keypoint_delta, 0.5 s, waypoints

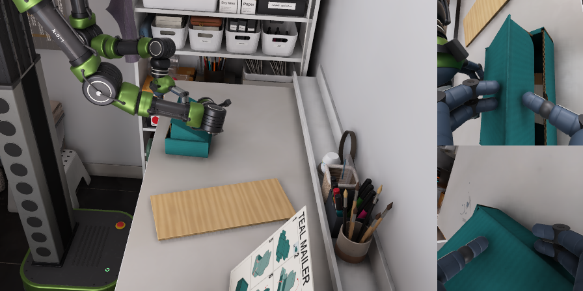R 12 851 1309, 13 76 64, 46 52 -72, 55, tips 0 -36 133, 12 35 134, -12 37 135. L -106 815 1293, 52 69 -50, -75 65 13, 27, tips 0 23 128, 12 -21 130, -12 -22 130. Base. Camera 923, 3 59 81, 100 -5 0

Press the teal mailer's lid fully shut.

R498501500502503497497499504t500500500i500500500m500493499 L507506502477511501493506495t500504501i500497500m500497500 B500500500
